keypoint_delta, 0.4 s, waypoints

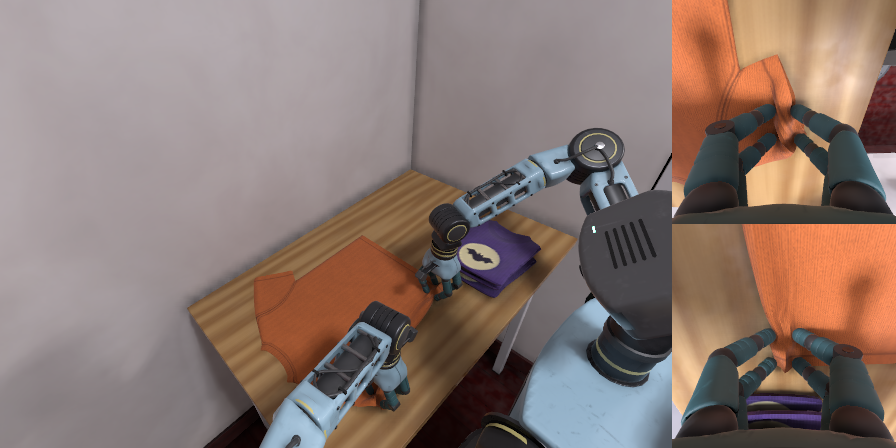R 197 721 599, -2 100 3, -66 -3 75, 16, tips 19 -16 131, 19 17 131, -19 17 131, -19 -16 131. L 33 721 346, -1 100 2, 67 2 -74, 15, tips 19 14 131, 19 -16 131, -19 -17 131, -19 20 131. Base. Camera 737, -5 63 78, 100 9 0

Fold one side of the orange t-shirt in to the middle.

R496503505491500510510501488t500508500i500493500m500493500r500508500 L496503505489499512509500490t500490500i500508500m500508500r500493500 B500500500
